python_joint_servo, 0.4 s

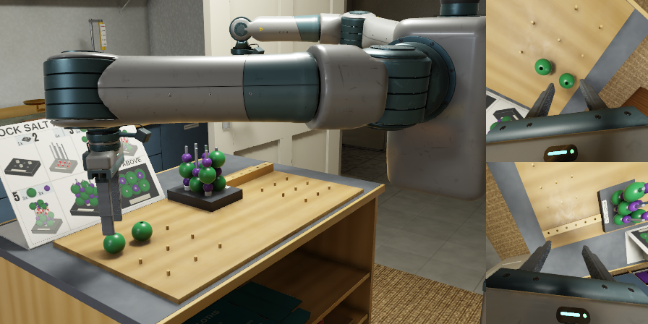R joints 100 30 -98 66 -81 91 -119, 750 -259 215, 0 0 -100, 42 91 0, 80. L joints 94 50 -104 94 -89 78 -96, 638 339 85, 0 0 -100, -64 76 0, 64. Torso joints 748. Base. Camera -219 942 502, 61 -75 -27, -78 -63 -2
right.servo_j([1.747, 0.530, -1.710, 1.158, -1.414, 1.582, -2.085])
right.gripper.move(0.080)
left.servo_j([1.634, 0.865, -1.822, 1.643, -1.548, 1.359, -1.670])
left.gripper.move(0.064)
torso.move(0.748)
base.move(0.000, 0.000, 0.000)

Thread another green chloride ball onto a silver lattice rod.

left.servo_j([1.625, 0.863, -1.823, 1.639, -1.553, 1.351, -1.671])
